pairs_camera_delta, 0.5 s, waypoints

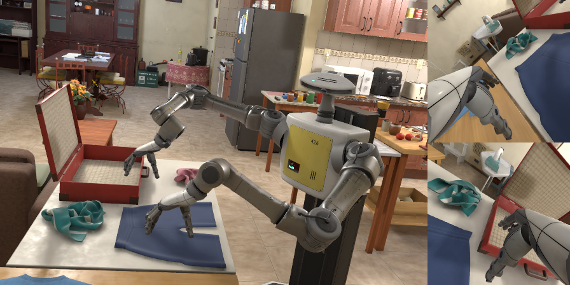R -290 129 1649, -11 95 29, -99 -13 3, 104, tips 9 -10 133, 25 112 135, 7 113 135, -11 113 131. L -128 262 1221, -11 95 29, 99 12 -3, 104, tips 9 10 133, 25 -112 135, 7 -113 135, -11 -113 131. Base. Camera 762, 11 -95 -29

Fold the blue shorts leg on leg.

R: position x=-3 y=+5 z=-16 rotation rx=+0.6 ry=-3.6 rz=-0.9 grip=-2 thumb thumb_x=+0 thumb_y=+4 thumb_z=+1 index index_x=+0 index_y=-4 index_z=+0 middle middle_x=+0 middle_y=-3 middle_z=+0 ring ring_x=+0 ring_y=-3 ring_z=+0 | L: position x=+21 y=-24 z=+90 rotation rx=+0.2 ry=-3.5 rz=-1.0 grip=-2 thumb thumb_x=+0 thumb_y=-2 thumb_z=+0 index index_x=+0 index_y=+3 index_z=+1 middle middle_x=+0 middle_y=+3 middle_z=+0 ring ring_x=+0 ring_y=+3 ring_z=+0 | base forward=+0 left=+0 turn_left=+0.0
